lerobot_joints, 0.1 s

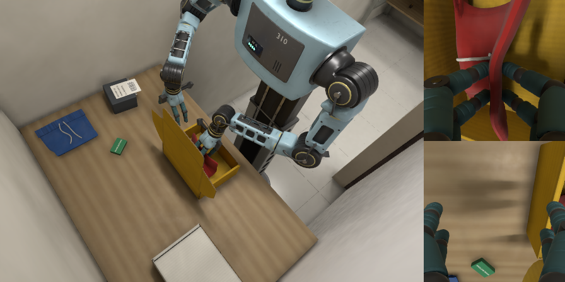R joints -14 44 -30 121 28 -84 -48, 276 -228 125, 0 0 -100, 1 100 0, 112, tips 19 -66 131, 19 66 131, -19 66 131, -19 -66 131. L joints 2 11 -67 95 -12 -79 69, 284 -14 79, 33 0 -94, -94 2 -33, 9, tips 19 15 128, 19 -10 127, -19 -10 127, -19 15 128. Torso joints 922. Base. Camera 693 360 1129, -39 -33 -86, -78 62 12
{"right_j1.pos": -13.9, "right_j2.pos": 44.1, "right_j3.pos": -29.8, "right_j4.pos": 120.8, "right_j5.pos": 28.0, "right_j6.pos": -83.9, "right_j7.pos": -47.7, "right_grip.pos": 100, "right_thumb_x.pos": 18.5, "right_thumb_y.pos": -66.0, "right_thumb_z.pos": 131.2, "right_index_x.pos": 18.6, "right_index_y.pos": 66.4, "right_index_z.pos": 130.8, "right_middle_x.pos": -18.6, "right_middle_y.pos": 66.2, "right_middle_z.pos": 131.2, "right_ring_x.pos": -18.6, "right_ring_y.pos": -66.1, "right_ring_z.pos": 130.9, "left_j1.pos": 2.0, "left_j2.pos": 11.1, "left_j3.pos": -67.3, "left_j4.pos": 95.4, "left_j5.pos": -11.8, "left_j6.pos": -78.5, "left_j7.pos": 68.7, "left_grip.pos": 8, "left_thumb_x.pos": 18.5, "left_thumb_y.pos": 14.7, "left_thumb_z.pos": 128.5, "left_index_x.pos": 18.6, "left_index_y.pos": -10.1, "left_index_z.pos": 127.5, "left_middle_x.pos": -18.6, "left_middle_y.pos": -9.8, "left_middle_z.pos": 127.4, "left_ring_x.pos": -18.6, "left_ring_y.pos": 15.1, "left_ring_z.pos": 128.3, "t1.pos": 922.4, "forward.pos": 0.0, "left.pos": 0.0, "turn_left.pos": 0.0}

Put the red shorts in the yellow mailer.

{"right_j1.pos": -13.9, "right_j2.pos": 44.1, "right_j3.pos": -29.8, "right_j4.pos": 120.8, "right_j5.pos": 28.0, "right_j6.pos": -83.9, "right_j7.pos": -47.7, "right_grip.pos": 100, "right_thumb_x.pos": 18.5, "right_thumb_y.pos": -65.6, "right_thumb_z.pos": 131.3, "right_index_x.pos": 18.6, "right_index_y.pos": 66.3, "right_index_z.pos": 130.8, "right_middle_x.pos": -18.6, "right_middle_y.pos": 65.6, "right_middle_z.pos": 130.9, "right_ring_x.pos": -18.6, "right_ring_y.pos": -66.1, "right_ring_z.pos": 130.9, "left_j1.pos": 1.4, "left_j2.pos": 9.6, "left_j3.pos": -66.0, "left_j4.pos": 88.7, "left_j5.pos": -7.0, "left_j6.pos": -74.8, "left_j7.pos": 67.1, "left_grip.pos": 0, "left_thumb_x.pos": 18.5, "left_thumb_y.pos": -4.1, "left_thumb_z.pos": 119.5, "left_index_x.pos": 18.6, "left_index_y.pos": 13.2, "left_index_z.pos": 114.2, "left_middle_x.pos": -18.6, "left_middle_y.pos": 12.6, "left_middle_z.pos": 115.1, "left_ring_x.pos": -18.6, "left_ring_y.pos": -11.2, "left_ring_z.pos": 114.1, "t1.pos": 922.3, "forward.pos": 0.0, "left.pos": 0.0, "turn_left.pos": 0.0}
